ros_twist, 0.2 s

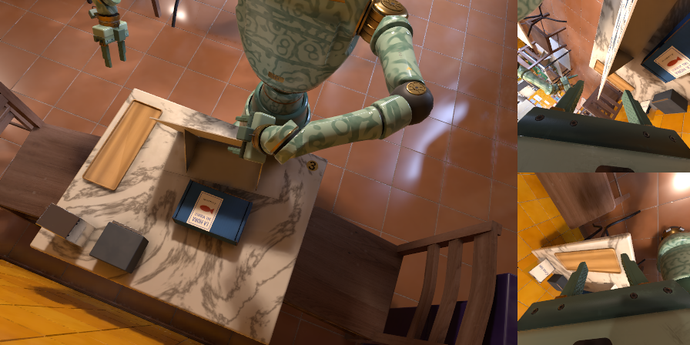R 342 -525 899, 43 17 -89, -90 4 -43, 60. L 507 26 1099, -22 -64 -73, 88 19 -43, 70. Base. Camera 899 205 1857, -39 -10 -92, -43 90 8

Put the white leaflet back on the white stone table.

right_twist: {linear: {x: 0.002, y: -0.001, z: 0.003}, angular: {x: 0.00, y: 0.00, z: 0.00}}
right_gripper: {position: 0.077}
left_twist: {linear: {x: 0.000, y: 0.000, z: 0.000}, angular: {x: 0.00, y: 0.00, z: 0.00}}
left_gripper: {position: 0.070}
cmd_vel: {linear: {x: 0.000, y: 0.000}, angular: {z: 0.00}}
